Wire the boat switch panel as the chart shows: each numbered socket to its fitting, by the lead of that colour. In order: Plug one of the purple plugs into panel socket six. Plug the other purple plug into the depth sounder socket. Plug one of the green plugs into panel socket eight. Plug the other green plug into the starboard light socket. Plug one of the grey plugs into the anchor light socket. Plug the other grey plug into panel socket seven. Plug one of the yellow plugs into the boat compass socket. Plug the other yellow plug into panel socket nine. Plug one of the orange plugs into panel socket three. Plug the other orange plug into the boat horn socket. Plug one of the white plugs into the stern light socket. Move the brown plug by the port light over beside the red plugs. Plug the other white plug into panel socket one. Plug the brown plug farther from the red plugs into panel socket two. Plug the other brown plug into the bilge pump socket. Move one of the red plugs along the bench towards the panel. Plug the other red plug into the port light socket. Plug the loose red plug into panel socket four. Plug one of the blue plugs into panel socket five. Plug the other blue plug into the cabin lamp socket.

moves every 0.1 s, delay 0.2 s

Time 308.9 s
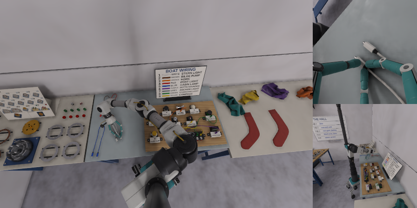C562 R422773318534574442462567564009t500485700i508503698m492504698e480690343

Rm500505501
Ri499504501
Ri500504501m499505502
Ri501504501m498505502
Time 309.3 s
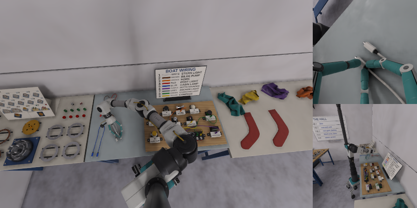C562 R422773318534574442462567564010t500485700i508504699m492504699e480690343

Ri503504501m497505502
Rm495505502
Ri504504502m494505502
Ri504504502m493506503
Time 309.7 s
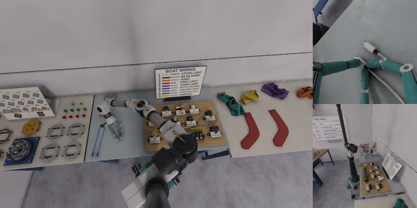C562 R422773318534574442462567564010t500485700i509505699m491505699e480690343

Ri505504503m492506503
R501501499
hold
hold
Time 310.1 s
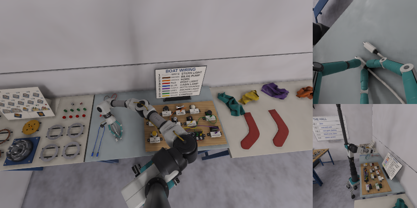C562 R422773318534574442462567564011t500485700i509505700m490505700e480690343

R501500499
hold
hold
R501500499
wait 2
Ri488494495m513494496
Ri485493494m517492493
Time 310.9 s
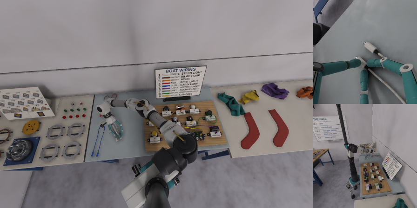C562 R422772318534574442462567564014t500485700i510505701m488506700e481690343

Ri486493494
Ri489498496m513497495
Rm511500497
Ri489500497
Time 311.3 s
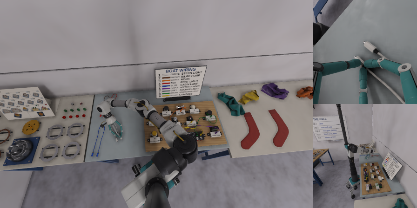C562 R422773318534574442462567564007t500485700i507500699m492501698e481690343

hold
hold
Ri489498496m511498496
hold
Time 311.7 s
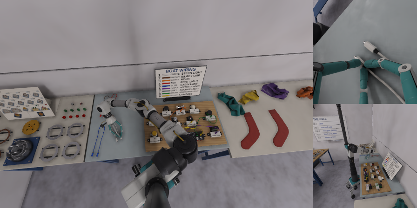C562 R422773318534574442462567564007t500485700i507502699m492502699e481690343

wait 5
R500497499
R500494499
R500489499
R500486498
R500489498
